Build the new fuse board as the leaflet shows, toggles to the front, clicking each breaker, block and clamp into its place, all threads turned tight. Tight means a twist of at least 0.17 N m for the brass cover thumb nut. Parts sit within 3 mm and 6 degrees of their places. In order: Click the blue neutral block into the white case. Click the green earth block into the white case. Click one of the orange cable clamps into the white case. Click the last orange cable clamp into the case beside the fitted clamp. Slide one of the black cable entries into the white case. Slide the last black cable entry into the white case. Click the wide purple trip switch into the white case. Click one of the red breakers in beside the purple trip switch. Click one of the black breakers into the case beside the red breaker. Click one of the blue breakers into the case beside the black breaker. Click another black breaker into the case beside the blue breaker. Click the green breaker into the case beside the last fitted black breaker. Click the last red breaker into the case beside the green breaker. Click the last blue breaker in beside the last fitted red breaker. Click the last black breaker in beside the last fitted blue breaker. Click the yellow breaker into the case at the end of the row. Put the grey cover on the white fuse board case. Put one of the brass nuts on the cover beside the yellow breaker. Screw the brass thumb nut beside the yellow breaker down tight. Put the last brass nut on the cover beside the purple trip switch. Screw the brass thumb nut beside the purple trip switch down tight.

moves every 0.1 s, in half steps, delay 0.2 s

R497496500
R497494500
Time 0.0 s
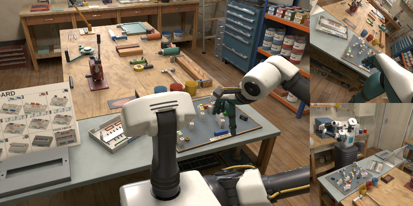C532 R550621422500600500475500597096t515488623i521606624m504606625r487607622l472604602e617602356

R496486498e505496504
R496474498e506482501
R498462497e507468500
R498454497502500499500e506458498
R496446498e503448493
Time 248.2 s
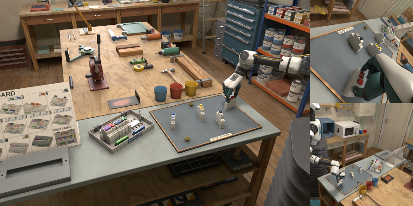C532 R600681556500600500419500442025t515518624i515573626m507543570r490540562l479539556e672617516

R502418496i502481495m500500497r500501497l500501498
R500426497
R500444497m500500497l500501498
R500466497
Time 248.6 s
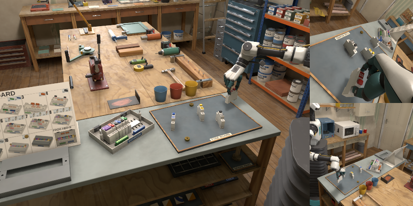C532 R600667556500600500419500442025t515518624i515572625m507543566r490540559l479540553e676605519

Rm500501498r499501499l500501499
hold
hold
Rm500501500r500502499 B501500501
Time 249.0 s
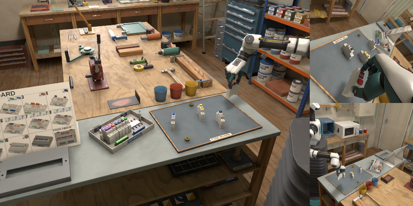C532 R600660556500600500419500442025t515518624i515572625m507544563r490541557l478541551e677598521

B506499509
B515498524
R494498499499500498500 B524496541
B533496554
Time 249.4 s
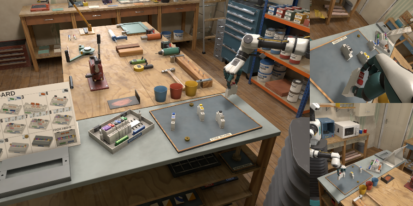C532 R597659556499600500420500440026t515518624i515572625m507545563r490543556l478542551e675598522

B538495562
B540495565
B538496562
B534496556
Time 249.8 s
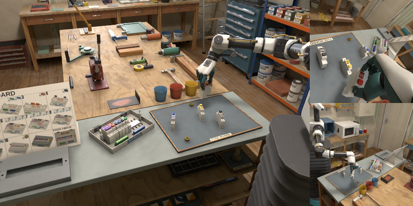C532 R557660553500600499431500428026t515518624i515572625m507545563r490543556l478542551e644600532

B525497542
B516498526
hold
hold
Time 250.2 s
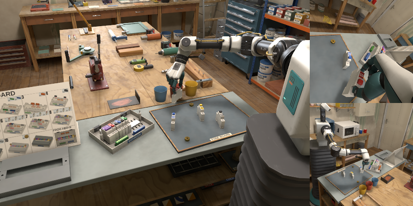C532 R522660545501600499443500418026t515518624i515572625m507545563r490543556l478542551e610598538

hold
hold
hold
hold
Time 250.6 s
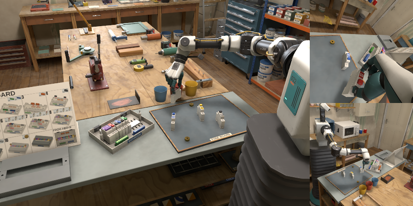C532 R523660545500600500443500418026t515518624i515572625m507545563r490543556l478542551e606597538

hold
hold
hold
R490496490500510500500
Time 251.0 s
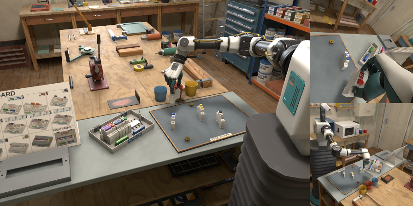C532 R522660545500600500443500418026t515518624i515572625m507545563r490543556l478542551e606599538

R474496484500524500500
R453498475500540500500
R438498468501552502500
R426498462501562502500
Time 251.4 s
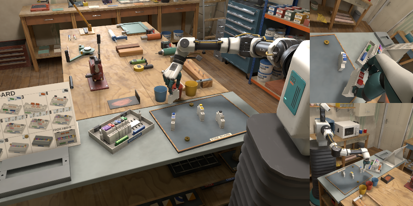C532 R518660543500600499435500424026t515518624i515572625m507545563r490543556l478542551e606600538

R421498458501566502500
R418498457501568502500
R416498457501568502500
R417498458501568502500
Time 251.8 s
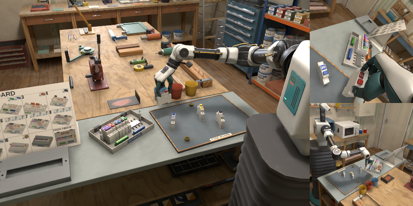C532 R504661536501600499410500457026t515518624i515572625m507545563r490543556l478542551e604611534

R417498458503570500500
R418498460503570500500
R419498459503570500500
R418498457503570500500
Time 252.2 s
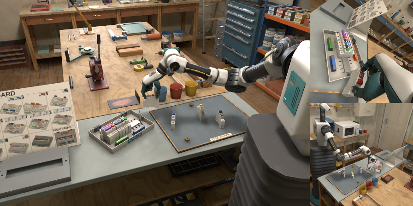C532 R488661529500600499400500502026t515518624i515572625m507545563r490543556l478542551e590633516

R421498458502568499500
R425498460502564499500
R432498463504558499500
R449496470504544499500
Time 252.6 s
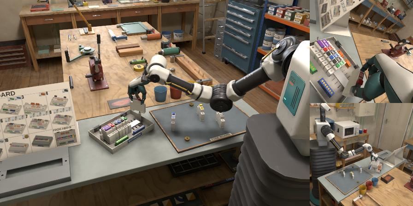C532 R472661521500600499412501547026t515518624i515572625m507545563r490543556l478542551e568641491

R465496478503530500500
R485496489503516500500
R495496493
R500494497500502500500
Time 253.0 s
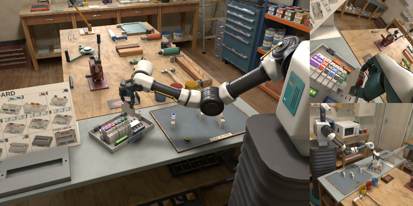C532 R462661516500600500428500569026t515518624i515572625m507545563r490543556l478542551e554636477

R502494499
hold
R502508499
R500528500
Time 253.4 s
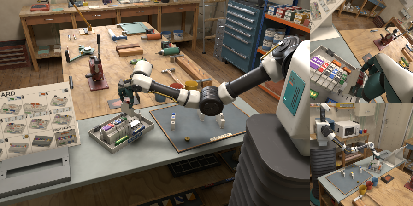C532 R461661516500600500429500571026t515518624i515572625m507545563r490543556l478542551e553635476

R500550500
R499566498
R500566497
R501556494
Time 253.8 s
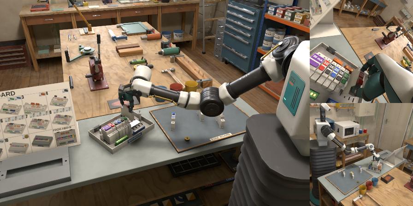C532 R461669517500600500429500570026t515518624i515572625m507545563r490543556l478542551e553636476

R501540494
R502530496
R502524499
R502522499
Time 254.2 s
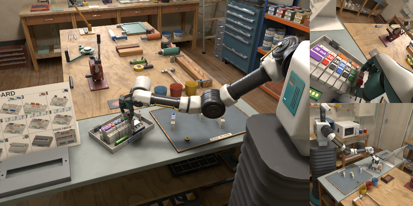C532 R460680516500600500429500570026t515518624i515572625m507545563r490543556l478542551e555638474

R502522496
R503528498
R503530498
Rt503520496i502483496
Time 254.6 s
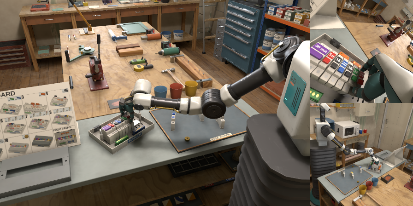C532 R460683516499600501429499570026t515518624i515572625m507545563r490543556l478542551e554637474

Rt501520496i502482495
hold
hold
R505512497
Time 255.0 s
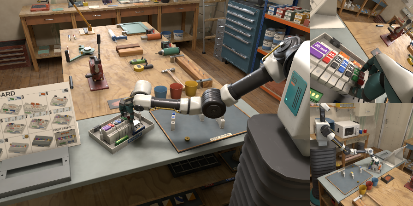C532 R460684516499600501429499570026t515517624i515571625m507545563r490543556l478542551e554637474

R505504497
R505496497
R505490497
R505488497
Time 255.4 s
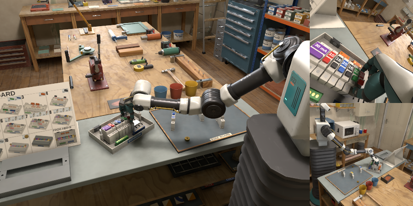C532 R460684516500600500429500571026t514517624i514571625m507545563r490543556l478542551e554637474

hold
hold
R502492496t501515498i502486498
R502494496t501505499i501495499
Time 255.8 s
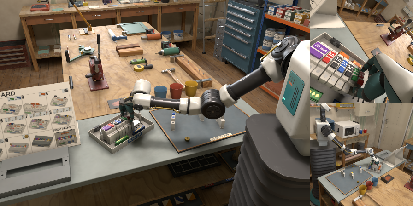C532 R460683516500600500429500570026t515518624i514572625m507545563r490543556l478542551e555638474

Rt500498500i500501500
R502496499t500496500i500502500
Rt500495500i500504500
R502494499t500493500i500508500m500499505r500498504l500499501
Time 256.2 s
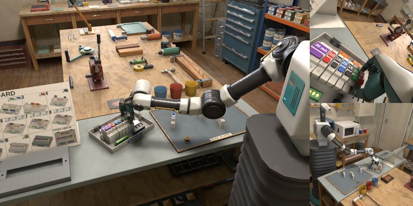C532 R460683516500600500429500570029t515516624i514574625m507545563r490543556l478542551e555638474

R503482498t500496500m500499506r500499503l501498505
R504466499500498500500t500499500m500500506r500498507l500499504
R513452498500488500500m500500506r500499504l500499503
R528448498500474500500i501500500m500499505r500500504l500500502
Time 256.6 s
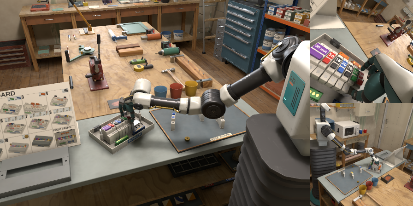C532 R460681516500600500429500570038t515510624i514582625m507544568r490542559l479540554e555638474

R545462498500456500500r500500502
R557480501500442500500r500500502l501500502
R562494500499434498500r500500502
R562496500499432498500r500500502l500500502
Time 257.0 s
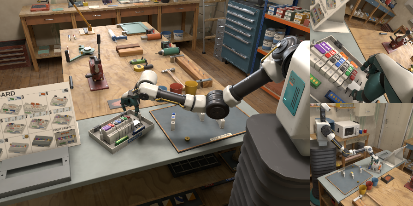C532 R466674516500600501416500554037t515511624i515582625m507543574r490541564l478540557e560641478

R562496498500432500500r500499501
R562496498500432500500l500500501
R562496498499434498500
R562494500497434500500
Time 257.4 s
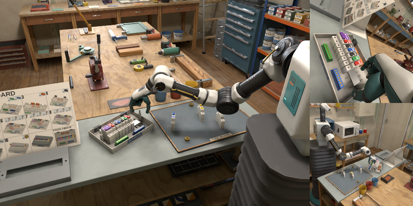C532 R478673517500600501401500511037t515511624i515582625m507543574r490540566l478540559e575645492

R563496499497432500500
R562496500497432500500
R563496499499432498500
R562494500499434498500
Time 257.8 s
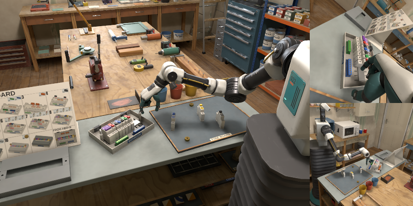C532 R490673517500600501406500465037t515511624i515582625m507543574r490540566l478539559e587641507

R562494500497434500500
R562496500497434500500
R562496500499434498500
R562496500499434498500
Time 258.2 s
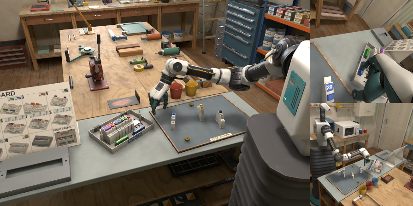C532 R502673517500600501431500428037t515511624i515582625m507543574r490540566l478539559e594633518

R557496501499438498500
R552496500499444498500
R540496501499456498500
R527496500499470498500
